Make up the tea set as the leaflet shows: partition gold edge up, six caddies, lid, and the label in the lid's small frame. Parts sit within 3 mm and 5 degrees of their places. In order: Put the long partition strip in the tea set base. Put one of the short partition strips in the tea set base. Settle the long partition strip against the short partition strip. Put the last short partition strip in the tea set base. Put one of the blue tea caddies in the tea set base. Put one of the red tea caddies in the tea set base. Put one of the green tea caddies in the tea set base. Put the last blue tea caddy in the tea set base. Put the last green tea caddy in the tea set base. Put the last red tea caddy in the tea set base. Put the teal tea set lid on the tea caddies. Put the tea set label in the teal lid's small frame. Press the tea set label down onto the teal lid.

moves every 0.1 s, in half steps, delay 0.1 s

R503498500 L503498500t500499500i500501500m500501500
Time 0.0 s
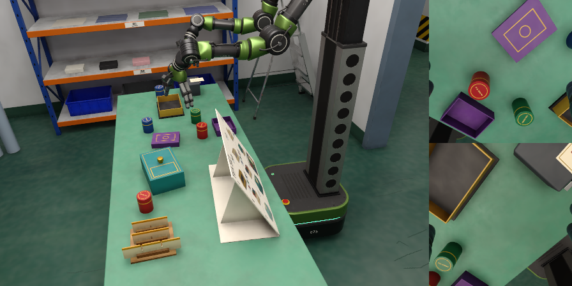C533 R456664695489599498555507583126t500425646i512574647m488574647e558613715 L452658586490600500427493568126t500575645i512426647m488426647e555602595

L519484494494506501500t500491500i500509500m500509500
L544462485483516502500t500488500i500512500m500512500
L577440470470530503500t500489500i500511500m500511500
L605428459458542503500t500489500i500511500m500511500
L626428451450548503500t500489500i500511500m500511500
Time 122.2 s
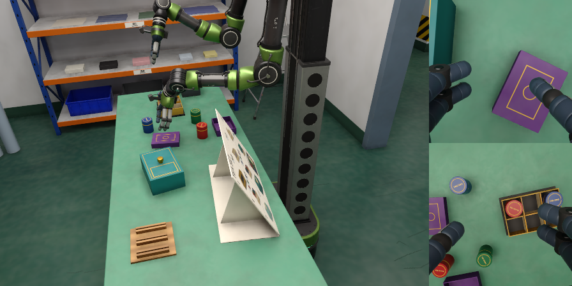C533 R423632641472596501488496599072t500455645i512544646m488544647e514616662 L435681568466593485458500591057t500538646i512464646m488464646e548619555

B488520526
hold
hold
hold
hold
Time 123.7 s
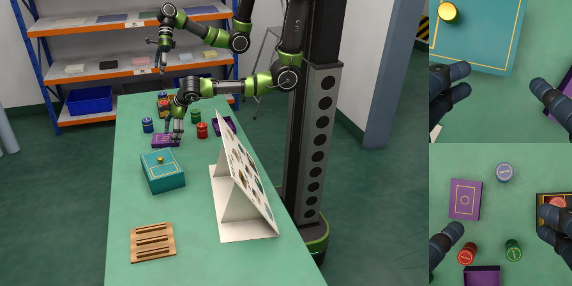C533 R432636618471596496474496596072t500455645i512544646m488544647e524618649 L446681550468593481451500587057t500538646i512464646m488464646e559619545

R608566428498462503500
R607568430499462502500
R607566430498464499500
R607566430498464499500
R610564429498464499500
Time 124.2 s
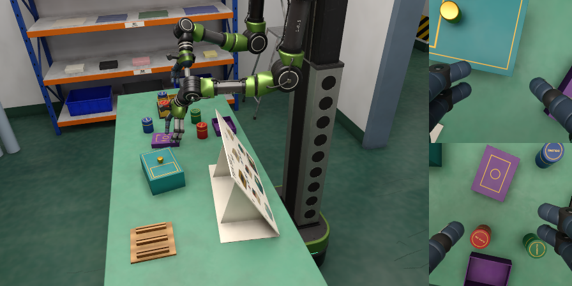C533 R454649603470595488450496587072t500455645i512544646m488544647e542620652 L446681549468593482451500587057t500538646i512464646m488464646e559619544

R610566429498462499500
R610566429498462499500
R608566428498462499500
R607566430498464499500
R607566430498464499500
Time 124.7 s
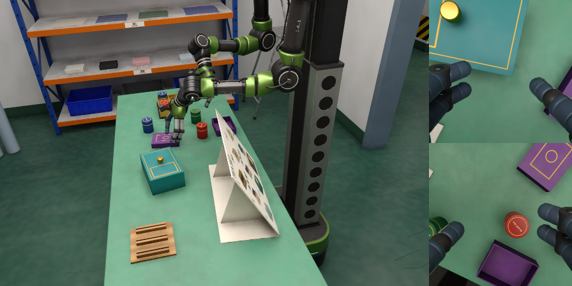C533 R476663588475595480430496571072t500455645i512544646m488544647e550619657 L446681549468593482451500587057t500538646i512464646m488464646e559619544

R607566430498464499500
R605564429501464498500
R601562431502464497500
R587552440502468497500
R570542452502476497500
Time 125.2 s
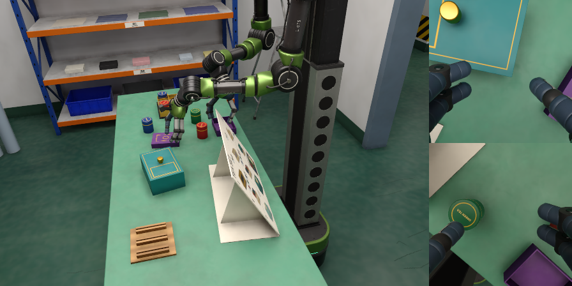C533 R499678571482595475413496549072t500455645i512544646m488544647e549619660 L446681549468593482451500587057t500538646i512464646m488464646e559619545

R544526471501486498500
R524512485500492497500
hold
hold
hold
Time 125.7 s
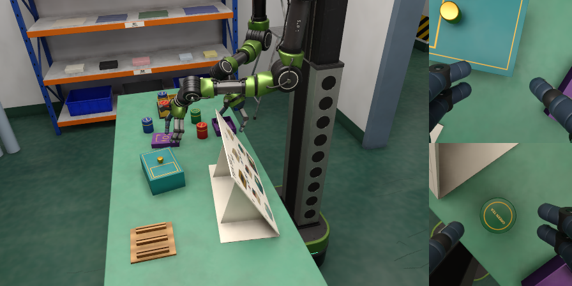C533 R509683565486596474408497538072t500455645i512544646m488544647e546619658 L446681549468593482451500587057t500538646i512464646m488464646e559619545

R503522500
R507546498
R508562496
R508564496
R504562498
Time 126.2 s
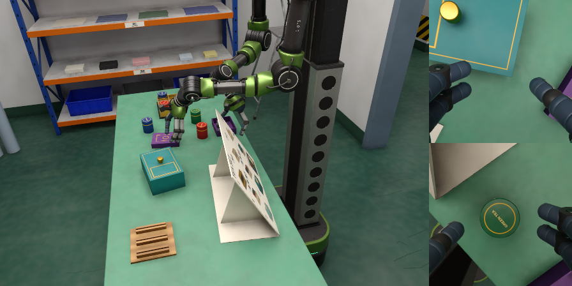C533 R509689564487596474408497538072t500455645i512544646m488544647e546619657 L446681549468593482451500587057t500538646i512464646m488464646e559619544

R503556500
R502538501500500503500
hold
hold
R502500501500500500500
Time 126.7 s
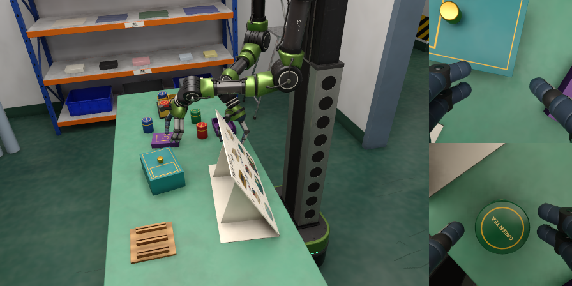C533 R509699564486596474408497538072t500455645i512544646m488544647e544619655 L446681549468593482451500587057t500538646i512464646m488464646e559619544

hold
R502500501
Rt500509500i500491500m500492500
Rt500513500i500488500m500488500
Rt500512500i500488500m500488500
Rt500503500i500498500m500497500
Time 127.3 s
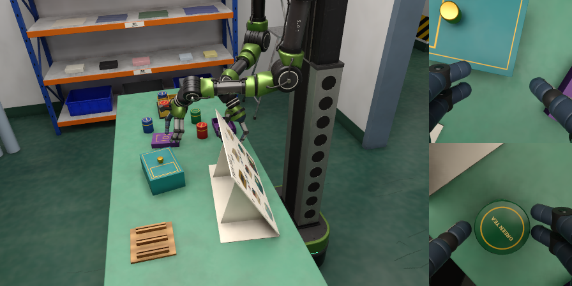C533 R509699564486596474408497538054t500465645i512535646m488535647e544619655 L446681549468593482451500587057t500538646i512464646m488464646e559619544

Rt500505499i500496499m500496499
Rt500510498i500492499m500492498
Rt500517496i500487498m500487497
hold
R500480503500502500500t500516496i500487497m500486497
R496450509499504502500
R480422527497514500500
R457408555496530502500
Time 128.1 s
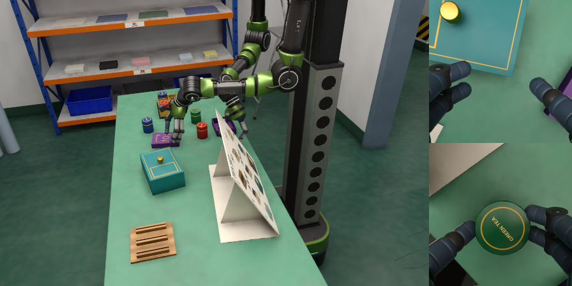C533 R509697565486596474408497539045t500470645i512531646m488532646e545619656 L446681549468593482451500587057t500538646i512464646m488464646e559619544

R434412586494544501500
R416422607495556504500
R407438618495562504500
R401452623496566505500
R398464624498570503500
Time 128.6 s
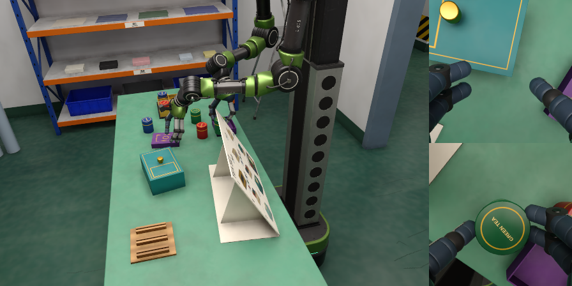C533 R498681578479595476420498560045t500470645i512531646m488532646e556618665 L446681549468593482451500587057t500538646i512464646m488464646e559619544

R396472627498570503500
R395482629499572504500
R395490629499570504500
R395496629500572503500
R394498630500572503500
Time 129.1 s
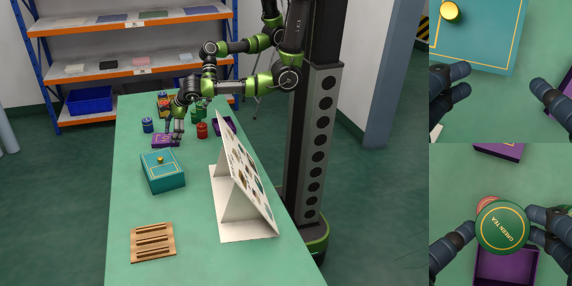C533 R476675604468594486458499591045t500470645i512531646m488532646e566616661 L446681549468593482451500587057t500538646i512464646m488464646e559619544

R394500630500572503500
R392502632500570503500
R394502630500570503500
R391502631500572503500
R391504631500572500500
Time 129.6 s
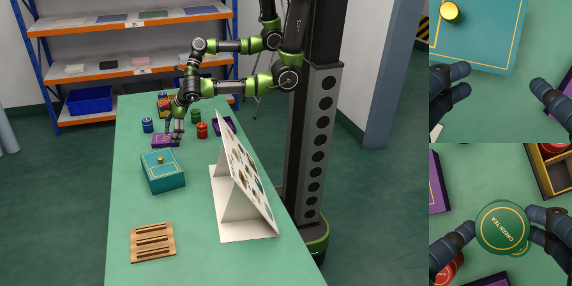C533 R452675634465593504511500599045t500470645i512531646m488532646e560618653 L446681549468593482451500587057t500538646i512464646m488464646e559619544

R391506631501572498500
R394508626501570496500
R400510618500566493500
R412510602499558492500
R428508584500548490500
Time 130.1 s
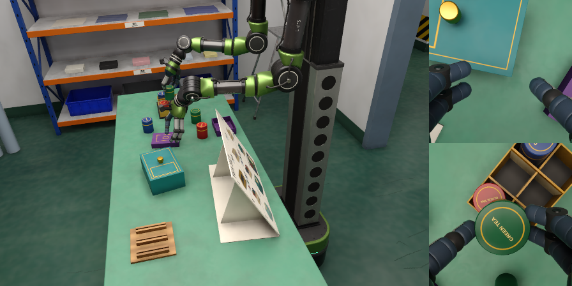C533 R431676660473594519557499582045t500470645i512531646m488532646e542620653 L446681549468593482451500587057t500538646i512464646m488464646e559619544

R452506559500534493500
R473502533
hold
hold
hold
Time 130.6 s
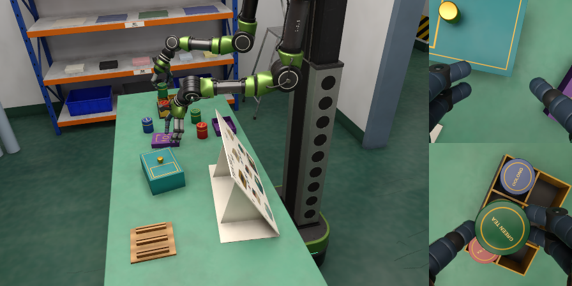C533 R421678672483596524574497567045t500470645i512531646m488532646e529618655 L446681550468593482451500587057t500538646i512464646m488464646e559619544

hold
R498508499500500500500
R498520499498500499500
R498532499
R500536500
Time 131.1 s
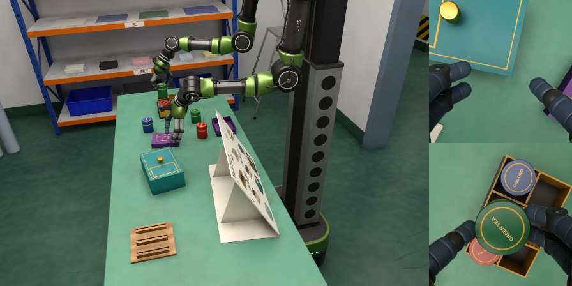C533 R421679672483596524574497567045t500470645i512531646m488532646e528618655 L446681549468593482451500587057t500538646i512464646m488464646e559619544

R501538498
R503540500500500500500
R503544500
R503550500
R503552500
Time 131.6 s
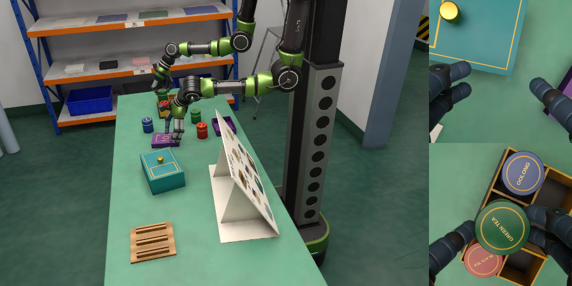C533 R420687672484596523574496567045t500470645i512531646m488532646e526618655 L446681549468593482451500587057t500538646i512464646m488464646e559619544

R503550500
R503536500
hold
hold
hold
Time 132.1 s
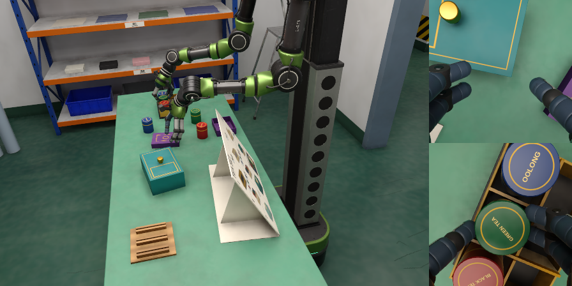C533 R421697672484596523574496567045t500470645i512531646m488532646e524618656 L446681550468593482451500587057t500538646i512464646m488464646e559619544

hold
Rt500508498i500493499m500493499
Rt500499500i500499500m500499500
Rt500499500i500501500m500501500
Rt500498500i500503500m500503500
Rt500497500i500504500m500504500
hold
Rt500497500
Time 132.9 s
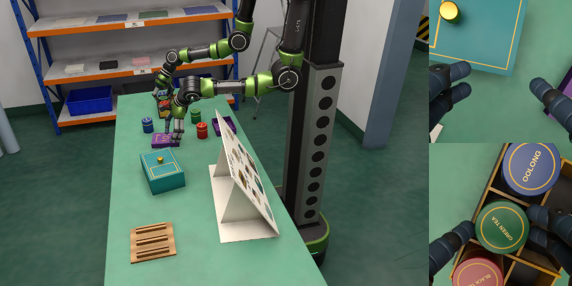C533 R421697672484596523574496567051t500466645i512534646m488534646e524618656 L446681549468593482451500587057t500538646i512464646m488464646e559619544

hold
R501484498i500501500
R501456498
R499436482501494506500t500499500
R493436452502482511500
R488452419502470514500
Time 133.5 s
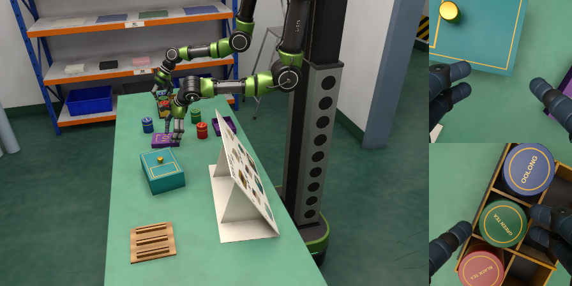C533 R420692672483596523574497567056t500463645i512536646m488536646e526618655 L446681550468593482451500587057t500538646i512464646m488464646e559619544

R483468395502460514500
R478480382502456511500
R476486375501454506500
R472490373502452501500
R474492371501452498500
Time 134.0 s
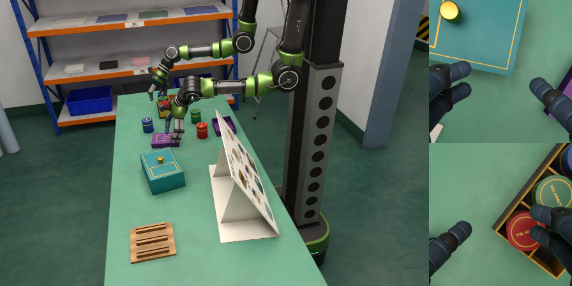C533 R417685654470593520557501582056t500463645i512536646m488536646e528618653 L446681549468593482451500587057t500538646i512464646m488464646e559619545

R474492371501452496500
R474492374500454493500
R476490385500458490500
R481492401501466488500
R487494430502476491500
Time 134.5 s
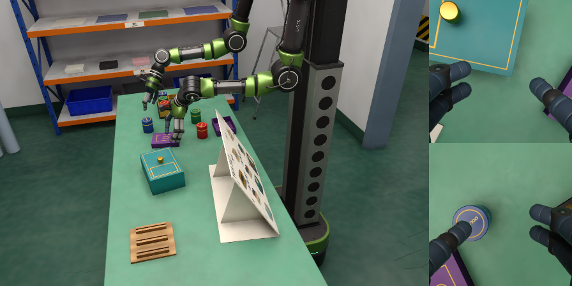C533 R410684628468594511527498596056t500463645i512536646m488536646e516616649 L446681549468593482451500587057t500538646i512464646m488464646e559619545

R494496461502486494500
R499496484
hold
hold
hold
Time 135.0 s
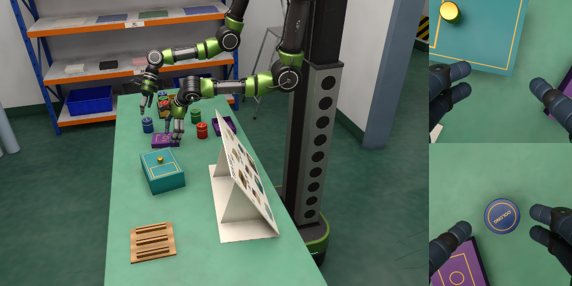C533 R408683616471596508513496599056t500463645i512536646m488536646e510613646 L446681549468593482451500587057t500538646i512464646m488464646e559619544

R502510501t500496500i500505500m500504500
R502520501t500492500i500508500m500508500
R502530501498500499500
R502530501
R503532502
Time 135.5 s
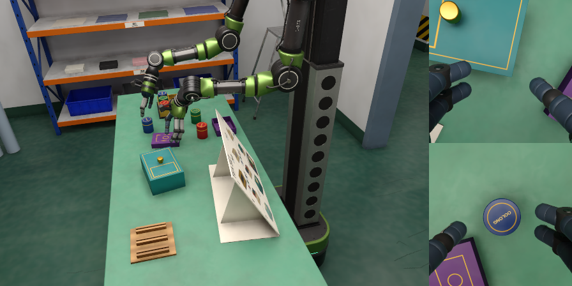C533 R408686616472596507513496599069t500457645i512542646m488542646e509613646 L446681549468593482451500587057t500538646i512464646m488464646e559619545

R503532502
R503536502
R503540500
R503544500
R503544500
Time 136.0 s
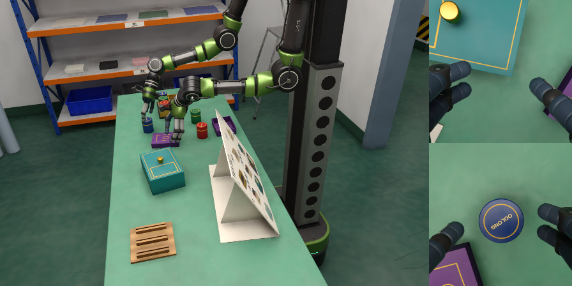C533 R408693617472596507513497599071t500455645i512543646m488544646e507612646 L446681549468593482451500587057t500538646i512464646m488464646e559619545

R502530501
R503516500
hold
hold
hold
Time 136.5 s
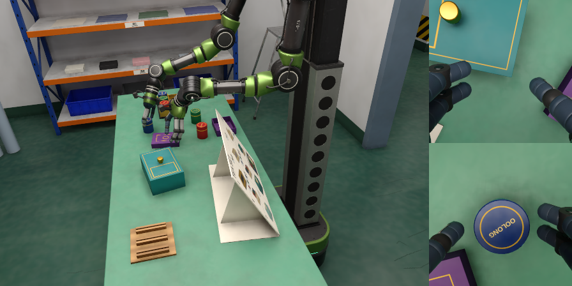C533 R408699617472596507513497599072t500455645i512543646m488544646e504611645 L446681549468593482451500587057t500538646i512464646m488464646e559619545

R502498501t500505500i500495500m500496500
Rt500513500i500488500m500488500
Ri500488500m500488500
Rt500512500i500488500m500488500
Rt500502500i500498500m500498500
Rt500507499i500495499m500495499
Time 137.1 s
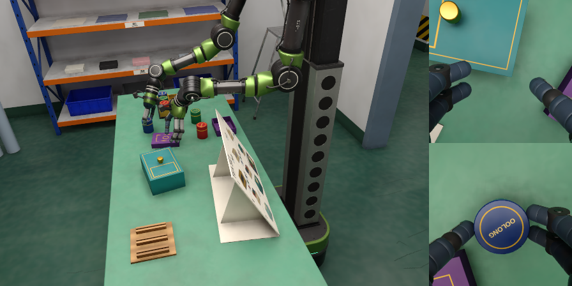C533 R408699617472596507513497599047t500468645i512532646m488532646e504611645 L446681549468593482451500587057t500538646i512464646m488464646e559619545

Rt500513497i500490498m500491498
Rt500516496i500488498m500489498
R503492500t500516496i500486497m500487497
R506470505499502502500
R512442514499504504500
R528424536498510506500
R544418558497516510500
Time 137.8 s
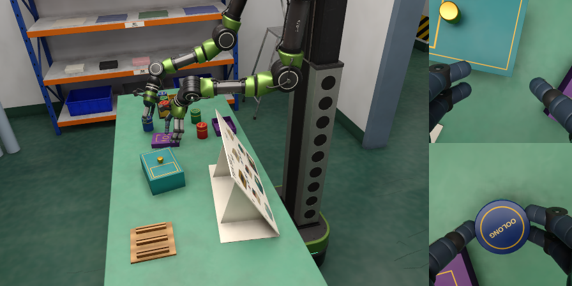C533 R408697617472596507514497599044t500470645i512531646m488531646e507612646 L446681549468593482451500587057t500538646i512464646m488464646e559619544

R557420577497520510500
R563426586498524509500
R564432592499526504500
R567444594499528502500
R569464598500530500500
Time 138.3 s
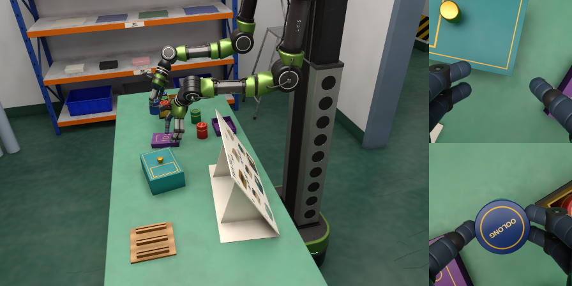C533 R419680632467594509527500596044t500470645i512531646m488531646e528618651 L446681549468593482451500587057t500538646i512464646m488464646e559619545

R572486601501530498500
R571502600501530496500
R569510596502530491500
R558510583502526491500
R547508565503520490500
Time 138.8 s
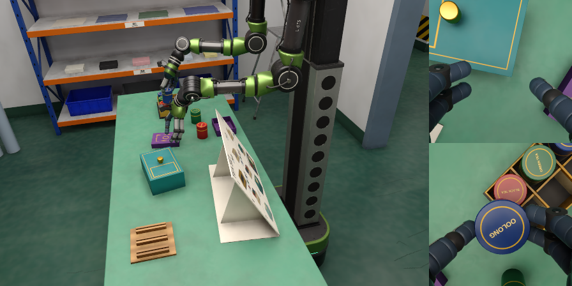C533 R433677652471594515547500588044t500470645i512531646m488531646e543620652 L446681549468593482451500587057t500538646i512464646m488464646e559619544

R530504540500512493500
R516500519501506496500
hold
hold
hold
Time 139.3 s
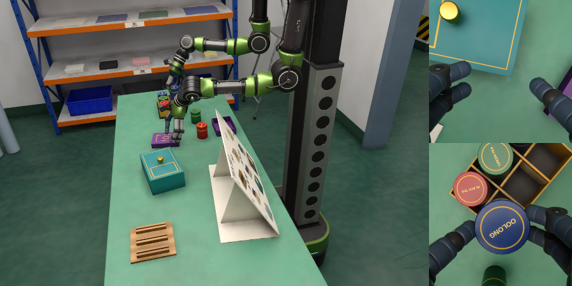C533 R439678661477596518555497584044t500470645i512531646m488531646e547619652 L446681549468593482451500587057t500538646i512464646m488464646e559619544

R501510498501500498500
R500520500500500497500
R500532500
R500536500
R503540500
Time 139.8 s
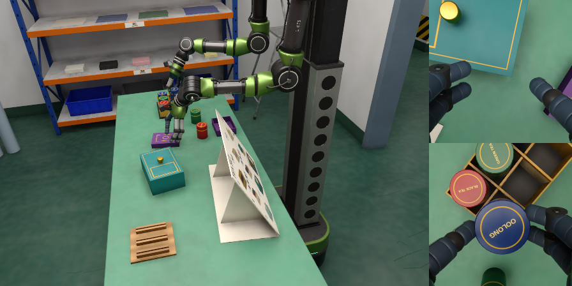C533 R439681661478596518555497584044t500470645i512531646m488531646e546619652 L446681549468593482451500587057t500538646i512464646m488464646e559619544

R503542500
R503546500
R503552500
R503556500
R503554500
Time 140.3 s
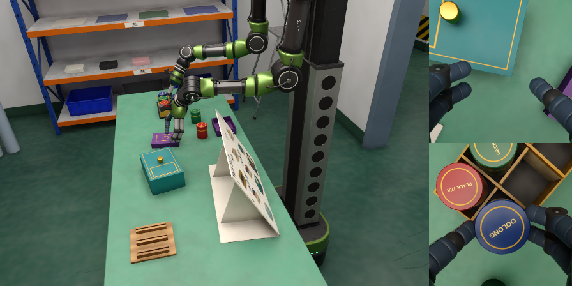C533 R439691661478596518555497584044t500470645i512531646m488531646e544620652 L446681549468593482451500587057t500538646i512464646m488464646e559619544

R503538500
hold
hold
hold
hold
Rt500508498i500493499m500493499
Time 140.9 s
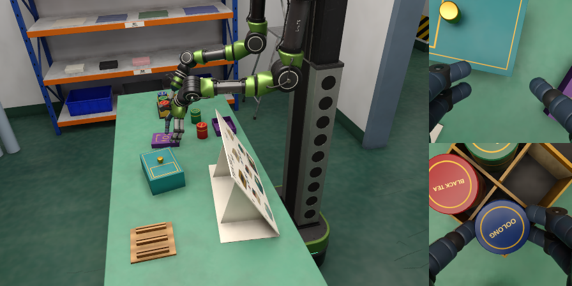C533 R439697661478596518555497584044t500470645i512531646m488531646e543620652 L446681549468593482451500587057t500538646i512464646m488464646e559619544

Rt500501500i500499500m500499500
Rt500499500i500501500m500502500
Rt500498500i500503500m500503500
Rt500497500i500504500m500504500
Rt500497500
Rt500497500
Rt500497500
R501484498
R501458498
R514440488500488500500
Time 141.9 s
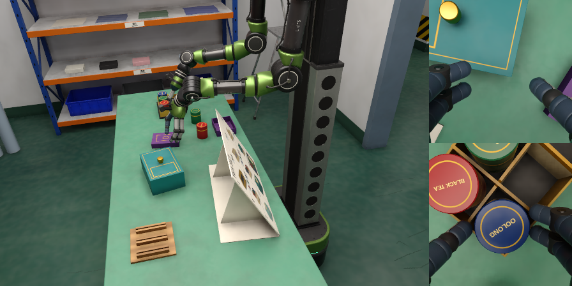C533 R439696661478596518555497584056t500463645i512536646m488536646e543620652 L446681549468593482451500587057t500538646i512464646m488464646e559619544

R537442470500468500500
R559454451500446500500
R571470441502434501500t500499501
R575478436502428501500
R575484436499428502500
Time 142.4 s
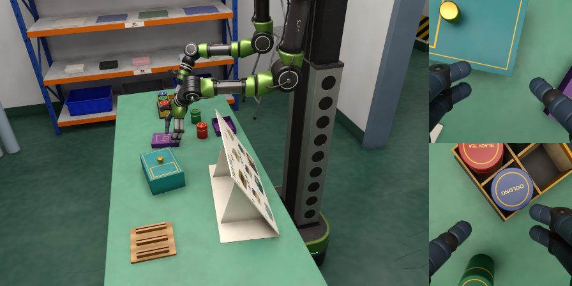C533 R446687654474596513533496594056t500463645i512536646m488536646e551619651 L446681549468593482451500587057t500538646i512464646m488464646e559619544

R573486435499428502500
R573486435498426499500
R571488438500430500500
R563488445498438499500
R550492460498454499500
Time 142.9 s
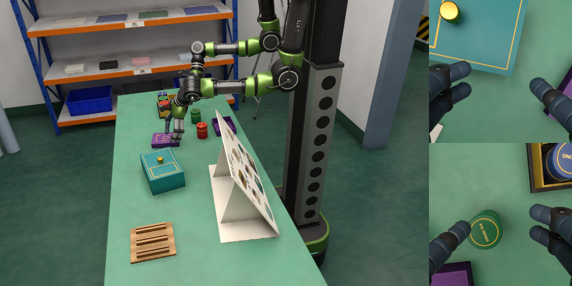C533 R461684641470596499482496598057t500462646i512536646m488536646e559618651 L446681549468593482451500587057t500538646i512464646m488464646e559619544

R529494477498472499500
hold
hold
hold
R500510500t500496500i500505500m500505500
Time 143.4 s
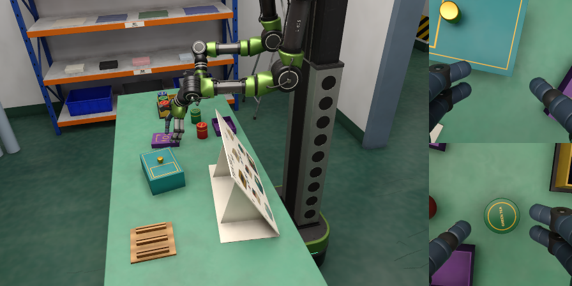C533 R467683635472596492462497592057t500462646i512536646m488536646e561618651 L446681549468593482451500587057t500538646i512464646m488464646e559619545

R503520500t500493500i500508500m500508500
R503530500
R502532501
R500532500
R500532500
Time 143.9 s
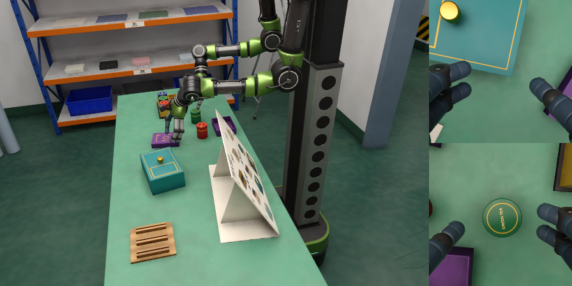C533 R467688635472596492462497592071t500456646i512543646m488543646e561618651 L446681549468593482451500587057t500538646i512464646m488464646e559619545

R502536501500498500500
R502540501
R502544501
R503544500
R503532500
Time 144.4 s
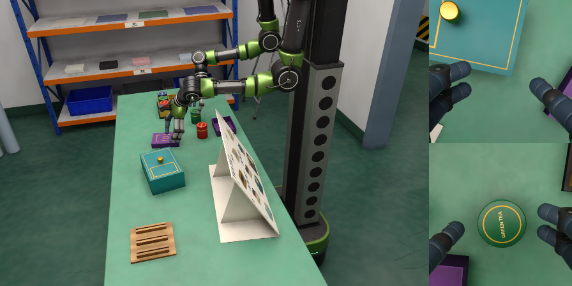C533 R466696635472596491461497592071t500455646i512543646m488543646e558618651 L446681549468593482451500587057t500538646i512464646m488464646e559619544

hold
hold
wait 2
Rt500508500i500491500m500491500
Rt500512500i500488500m500488500
Rt500512500i500488500m500488500
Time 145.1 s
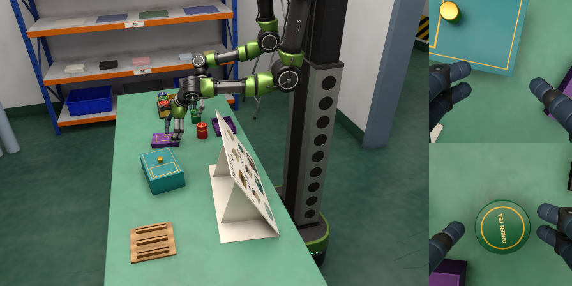C533 R467699635472596491461497592071t500456646i512543646m488543646e557618652 L446681549468593482451500587057t500538646i512464646m488464646e559619544

Rt500501499i500499500m500499500
Rt500505499i500496500m500496500
Rt500512497i500491498m500491498
Rt500518495i500486497m500486497
Rt500515496
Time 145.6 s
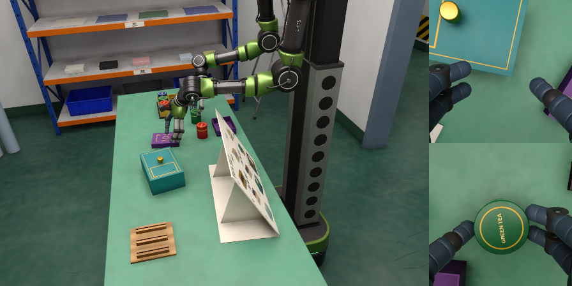C533 R467699635472596491461497592048t500467645i512532647m488532646e557618652 L446681549468593482451500587057t500538646i512464646m488464646e559619544

R499482504499504502500t500515496i500487497m500487497
R496450509499508504500i500486497
R485418526498522509500
R469396549498540513500
R452396574495558516500
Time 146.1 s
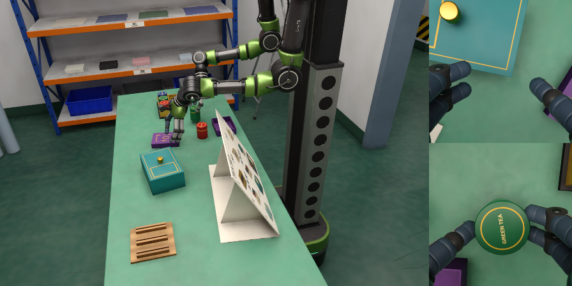C533 R465693637470595492465497594045t500470644i512531646m488531646e560618651 L446681549468593482451500587057t500538646i512464646m488464646e559619544

R438406591496568515500
R428432601497572510500
R417460605497574500500
R410484608498574493500
R410500608497572488500
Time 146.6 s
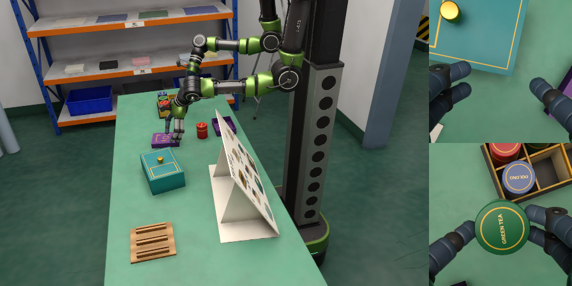C533 R453676655462592506511498599045t500470644i512531646m488531646e559618648 L446681549468593482451500587057t500538646i512464646m488464646e559619544

R419508596497564488500
R433508580498554489500
R454506555499538492500
R475502531501522496500
hold
